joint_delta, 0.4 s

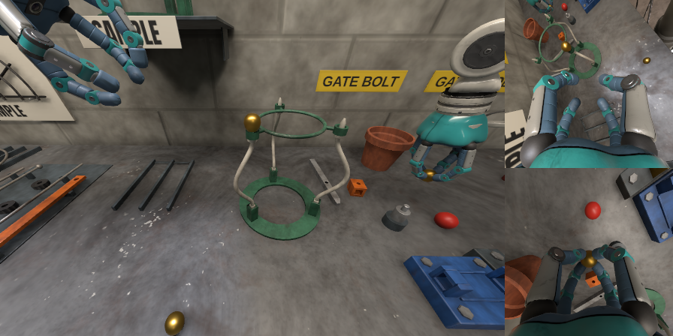R joints 58 59 -68 93 75 -88 -55, 455 -351 112, -8 -17 -98, -20 97 -15, 16, tips 0 -15 121, 15 0 121, 0 15 122, -15 0 122. L joints 50 71 -41 128 -77 61 -108, 367 162 298, 7 -65 -76, -99 -16 4, 43, tips 0 28 123, 28 0 123, 0 -28 123, -28 0 123. Torso joints 583. Base. Head 3 37. Camera 163 4 331, 80 4 -60, 5 -100 0

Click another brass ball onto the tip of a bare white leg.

R587487523563535422424485t500535467i456500450m500456448r543500448 L500500500500500500500501t500500500i500500500m500500500r500500500 B500500500
